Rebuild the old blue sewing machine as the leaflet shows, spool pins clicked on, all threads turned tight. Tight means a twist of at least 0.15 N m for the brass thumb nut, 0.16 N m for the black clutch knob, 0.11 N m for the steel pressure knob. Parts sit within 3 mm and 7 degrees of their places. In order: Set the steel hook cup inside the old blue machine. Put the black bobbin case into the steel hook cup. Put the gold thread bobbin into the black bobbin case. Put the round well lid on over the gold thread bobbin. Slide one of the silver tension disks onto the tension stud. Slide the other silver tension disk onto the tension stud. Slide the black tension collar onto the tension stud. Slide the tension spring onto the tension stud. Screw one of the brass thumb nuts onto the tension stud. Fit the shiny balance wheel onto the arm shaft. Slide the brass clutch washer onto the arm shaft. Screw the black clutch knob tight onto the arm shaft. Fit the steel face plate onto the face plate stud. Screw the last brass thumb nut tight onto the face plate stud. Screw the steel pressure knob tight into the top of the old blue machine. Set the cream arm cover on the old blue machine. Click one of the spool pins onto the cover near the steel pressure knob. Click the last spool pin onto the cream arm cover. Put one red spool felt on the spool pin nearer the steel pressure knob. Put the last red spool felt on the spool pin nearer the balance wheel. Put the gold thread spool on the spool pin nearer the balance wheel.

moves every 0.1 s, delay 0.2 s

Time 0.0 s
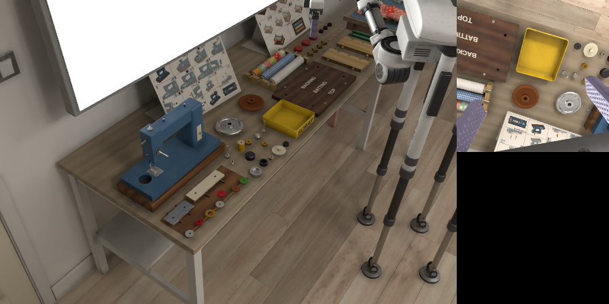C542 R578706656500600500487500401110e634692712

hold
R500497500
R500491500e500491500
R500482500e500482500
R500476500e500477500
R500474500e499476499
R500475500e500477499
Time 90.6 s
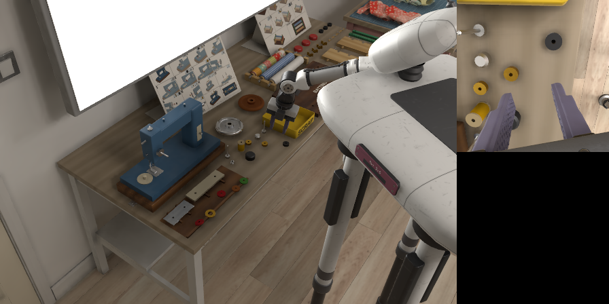C542 R549792612491599505592510463041e633701578

R512515507
R504505502
hold
hold
hold
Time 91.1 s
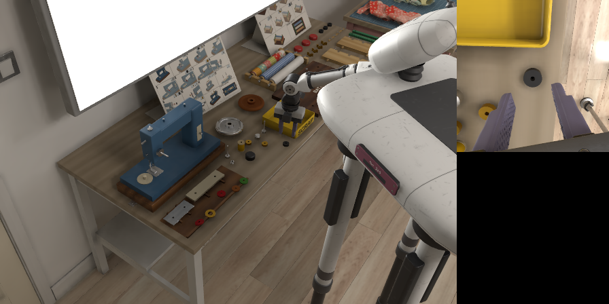C542 R557800617499600499593500463041e632707579

hold
hold
hold
hold
hold
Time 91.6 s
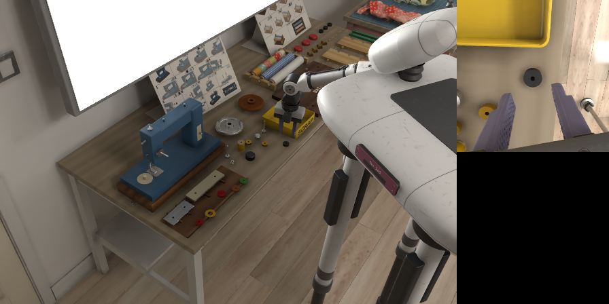C542 R557800617499600500593500463041e632706579

hold
hold
hold
hold
hold
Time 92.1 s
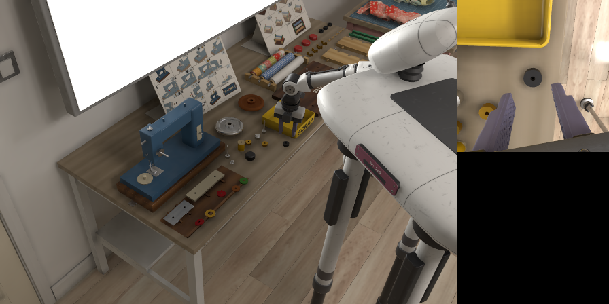C542 R557800617499600500593501463041e632706579

hold
hold
hold
hold
R500513501
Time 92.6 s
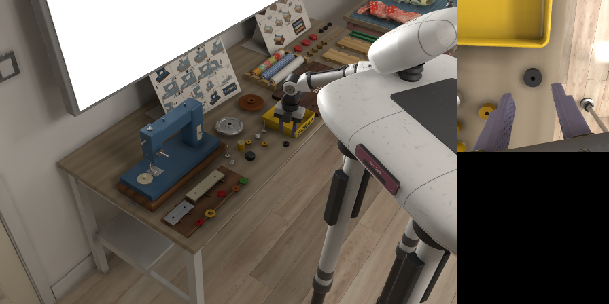C542 R557800617499600500593501463041e632706579

R500525501
R500528500e495513504
R500524500
R501518500
R500513500
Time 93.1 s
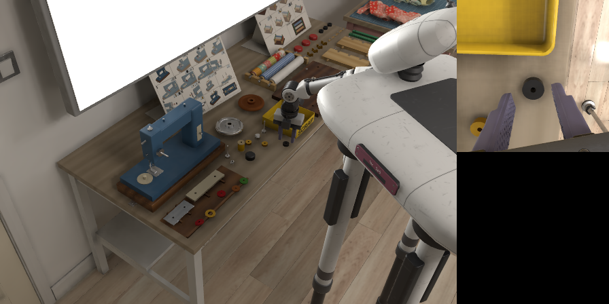C542 R557809617499600499593500463041e631711580

R500506500
R500502499
hold
R500500500500500499495
hold
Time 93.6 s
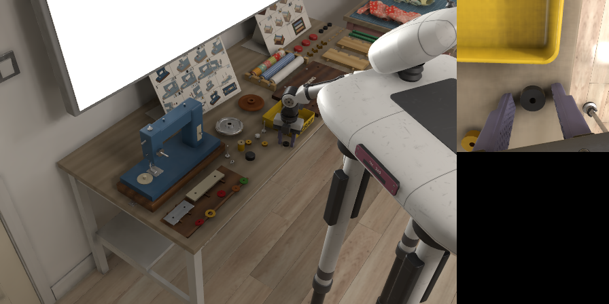C542 R557814617499600500593501462041e630715581

hold
R500500500500500500495
hold
R500500500500500500495
hold
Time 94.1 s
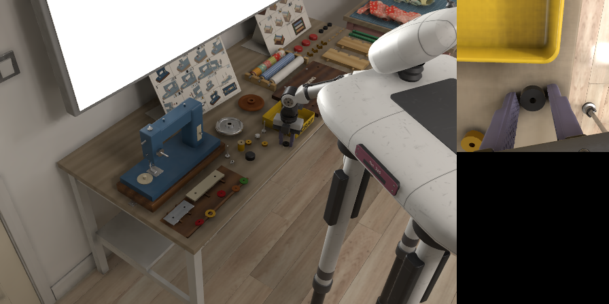C542 R557814617500600500593500462032e630714581

R500500500500500500495
hold
R500500500500500500495
hold
R500500500500500500495
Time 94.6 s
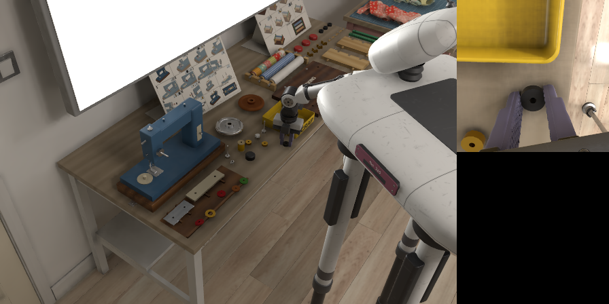C542 R557814617500600500593500462024e630714581

hold
hold
hold
R500491500
R498482498501500501500
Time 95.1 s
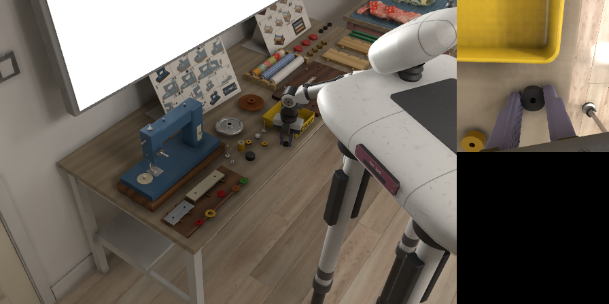C542 R557814617500600500593500462024e630714581

R486477490503498504500e503484497
R473476481505495507500e502483497
R463479474508493510500e503488497
R458483470510492512500e502492498
R457487469511492513500e498495500
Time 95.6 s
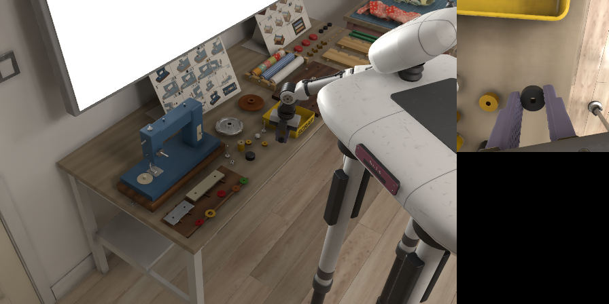C542 R550804612493600505594509467024e631709580

R457488471512492513500
R459489472513492513500
R461489473513492512500
R463489474513492512500
R464489475514492512500
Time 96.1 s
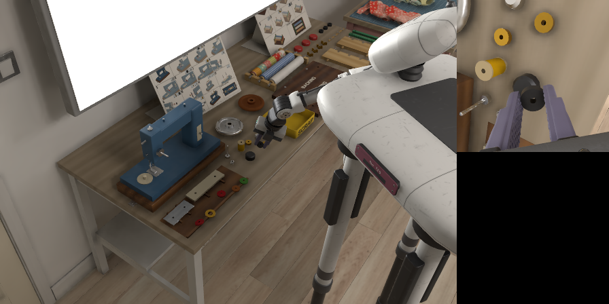C542 R527797596468592524593535486024e630707580

R465489476515492511500
R464488476515493511500
R465488477515493511500
R465488476516494511500
R465488476516494510500
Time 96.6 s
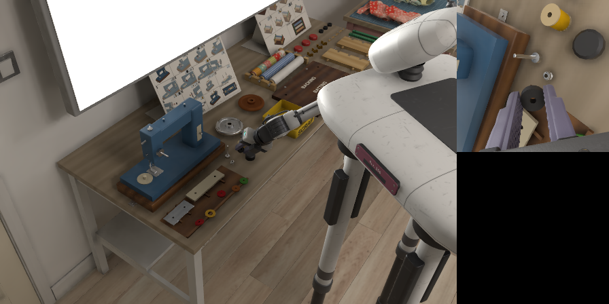C542 R508791582446574540583554511024e623719584

R465487475516494510500
R466487475517495510500e462523504
R466487474517496510500e456521502
R464487473517496509500e451520499
R463486472517497509500e448518497
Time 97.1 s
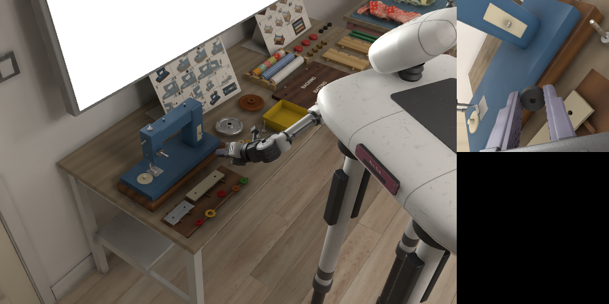C542 R490784569430549552570561537024e607734587

R462486471517497509500
R461485469517497509500
R460484468517498509500
R459485468516499509500
R462488478513499507500e453503482
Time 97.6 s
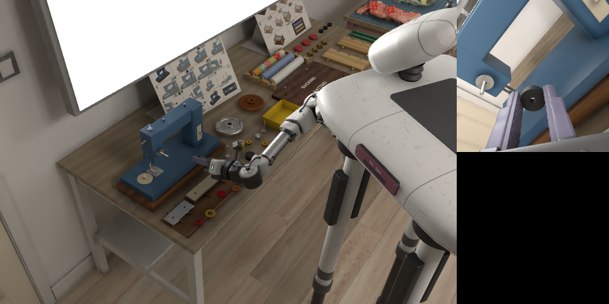C542 R469777553421519558557557559024e578743584

R468492489509499504500
R482495497505500502500
R494499499
hold
hold
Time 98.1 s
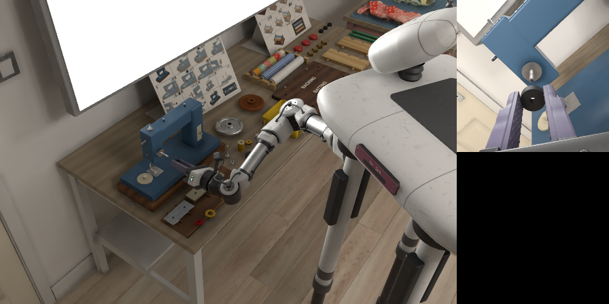C542 R454772545420501560552550569024e557745576

R499500502
R493498508
R487496513
R487496512
R490499508
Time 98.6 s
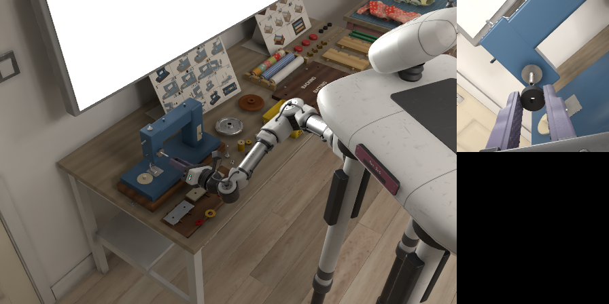C542 R452771547420501560552550569024e557745576

R493500505
R496500503
R498500502
hold
hold
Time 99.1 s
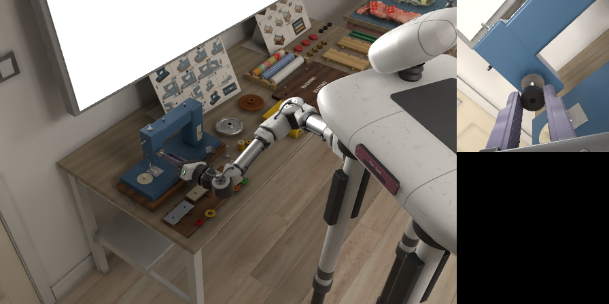C542 R447771550420501560552550569024e556744576

hold
hold
R492500506
R485500511
R485500511
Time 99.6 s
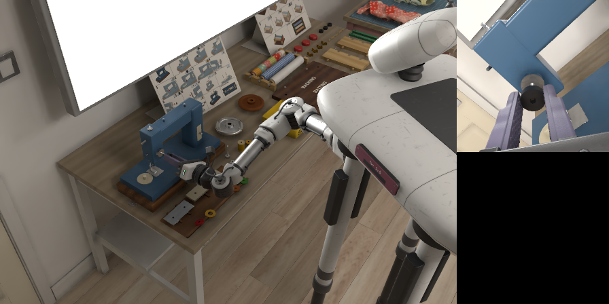C542 R447771551420501560552550569024e556744576

R490500508
R495500504
R498500501
R500500500500500500505
hold
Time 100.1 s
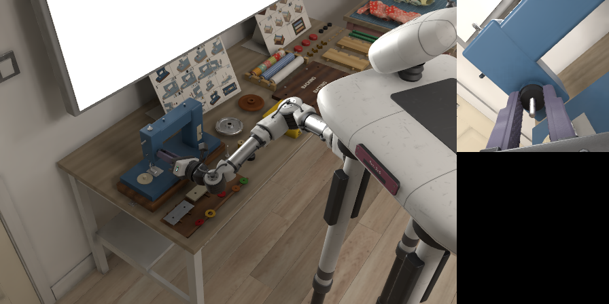C542 R441771555420501560552551569024e555743575

hold
hold
hold
hold
R500500500500500500511
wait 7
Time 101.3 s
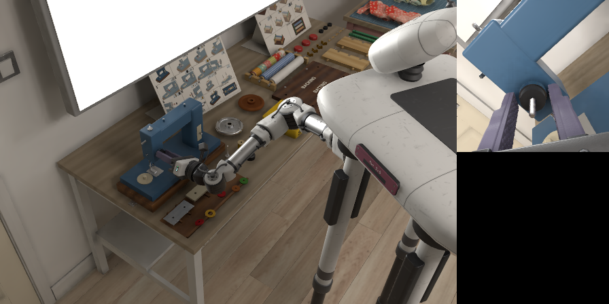C542 R441771555420501560552551569034e555743575

R506500495e501498501
R514500490499500499495e503498502
R523502487498500496500e509498505
R528505489496500493500e514497508
R528509501494500488500
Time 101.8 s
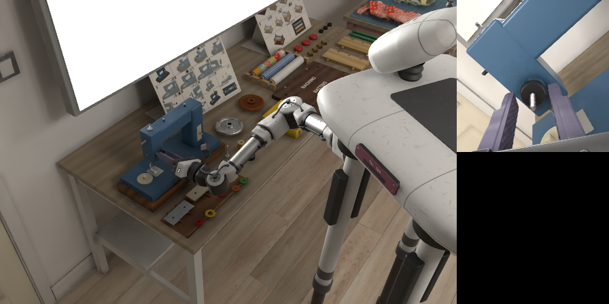C542 R444771553420502560552551569034e555743576

R525512515492500485500
R523513520491499484500
R522514520491499483500
R521513518491499483500
R520512517491499483500
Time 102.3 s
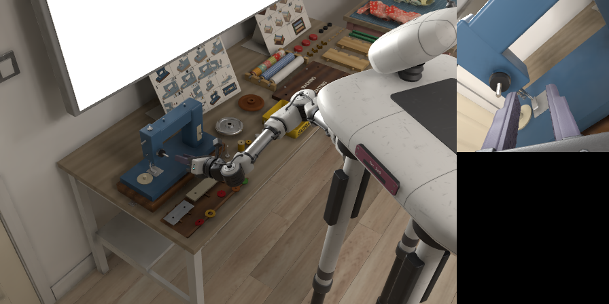C542 R458776555422526557562546564029e568738582

R520512516491499483500
R519511516491498483500
R519511515490498483500
R520511515490498484500
R520511515491498484500
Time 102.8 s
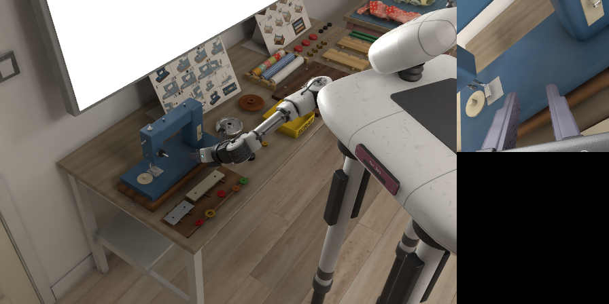C542 R469782564434558549573534559029e580728587

R520511515491498483500
R521510515490498483500
R521510515490497484500e509480500
R522510515490497484500
R522510515489497484500
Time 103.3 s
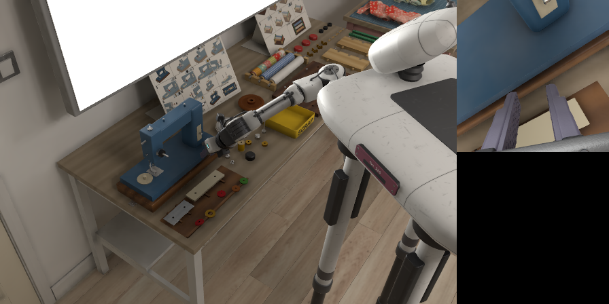C542 R480788572454582534579520557029e587717588

R522510515489498484500
R523510516489497484500
R525511517489497484500
R526512518490497485500
R524515517491497487500
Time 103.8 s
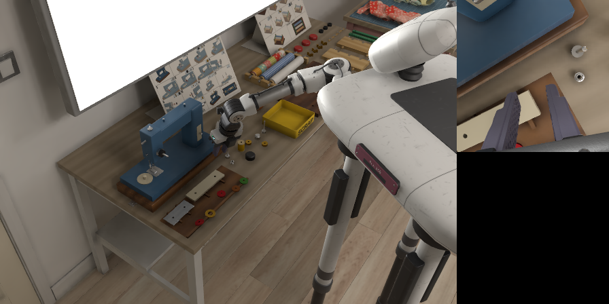C542 R492793581479597515580508559029e590712588

R520517515492498489500
R511511509
R504504503
R501500500
hold
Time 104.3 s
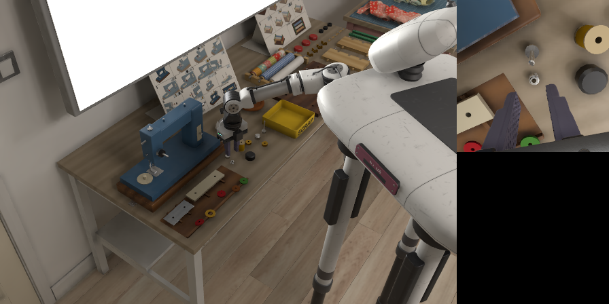C542 R502800589499600499579501562029e590717588

hold
hold
hold
hold
hold
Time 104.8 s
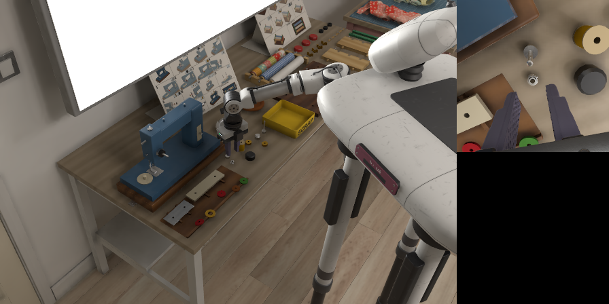C542 R503800589499600500579501562029e590717588

hold
hold
hold
hold
hold
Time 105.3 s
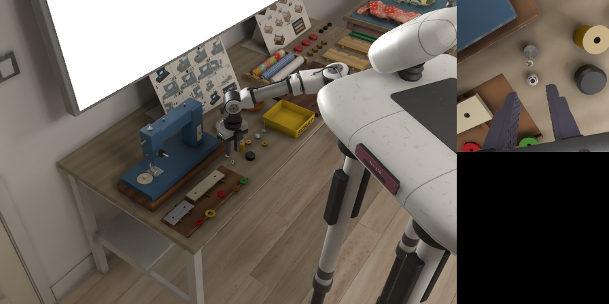C542 R503800589499600500579501562029e590717588

hold
hold
hold
hold
hold
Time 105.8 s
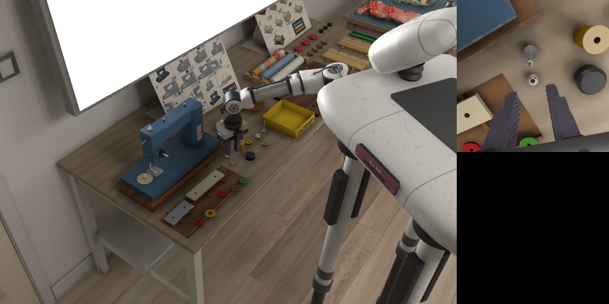C542 R503800589499600500579501562029e590717588

R500502500
R500512500e497504500
R500523500e495510500
R500527499e495513500
R500525500
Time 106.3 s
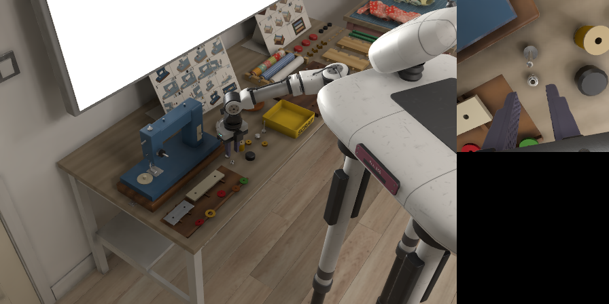C542 R503802589499600500579500561029e590718588

R500518500
R500512500
R500506500
hold
hold
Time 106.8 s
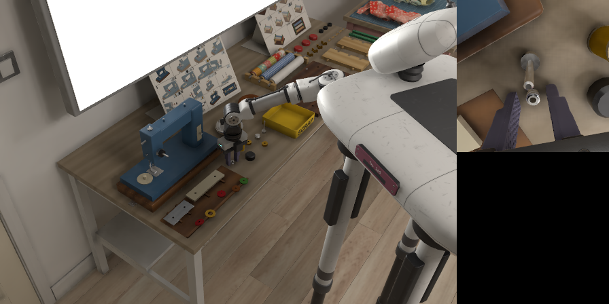C542 R503813589499600500579501561029e588724588

R500500500500500500496
hold
hold
hold
R500500500500500500496
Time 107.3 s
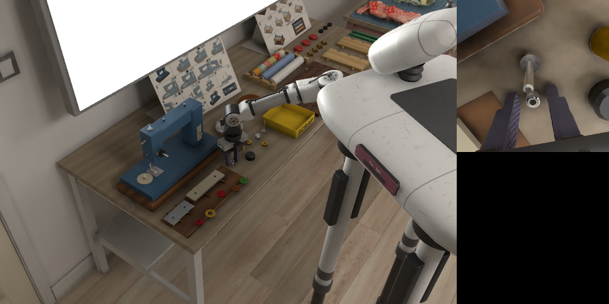C542 R503814589499600500579500561029e588724588

hold
R500500500500500500496
hold
R500500500500500500496
hold
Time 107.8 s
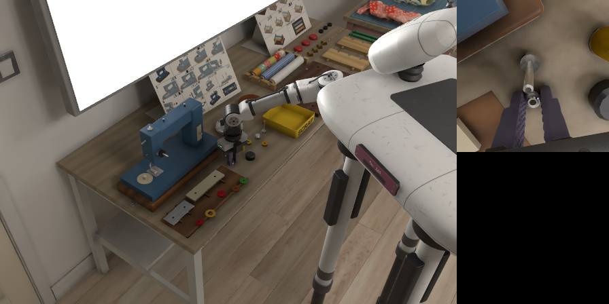C542 R503814589499600500579500561017e588724588

R500500500500500500496
hold
hold
hold
hold
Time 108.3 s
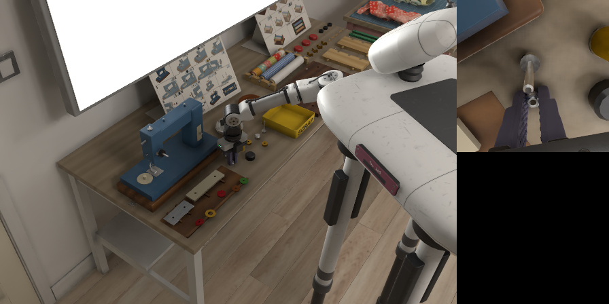C542 R503814589499600500579500561013e588724588

R500492500
R499483499
R492476493503499504500e503484500
R484475486507498509500e503481500
R480477482510497512500e505484500
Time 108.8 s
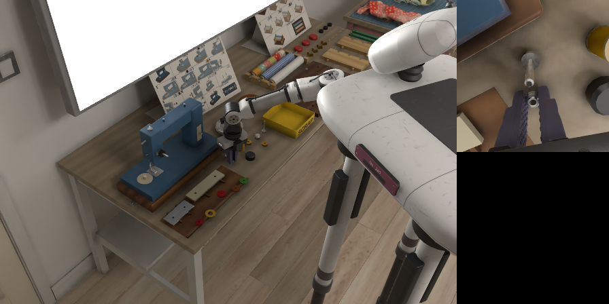C542 R502811589499600500579501561013e589723588

R478482481511497514500e504490500
R478485483511497515500e500491499
R479487483512497514500
R480488483512497514500
R480487484512497514500
